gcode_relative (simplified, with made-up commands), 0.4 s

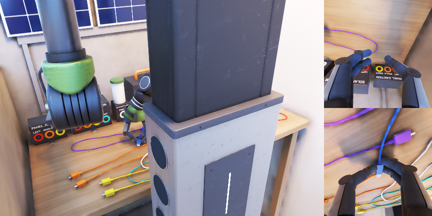R 350 -9 18, -7 2 -100, -33 -95 0, 7, tips 0 -10 140, 12 13 145, -12 16 146. L 415 240 129, 17 0 -98, 0 100 0, 29, tips 0 24 146, 12 -22 147, -12 -22 147. Base. Camera -458 285 584, 80 -40 -45, -47 -88 -4

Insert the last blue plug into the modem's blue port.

T1 G91 G1 X-0.3 Y0.1 Z28.1 A0.0 B0.0 C0.0 S0.0
T1 M100 (thumb) 0.0 -1.9 1.9
T1 M100 (index) 0.0 1.1 0.8
T1 M100 (middle) 0.0 1.7 1.2
T2 G91 G1 X0.0 Y0.0 Z0.0 A0.0 B0.0 C0.0 S29.4
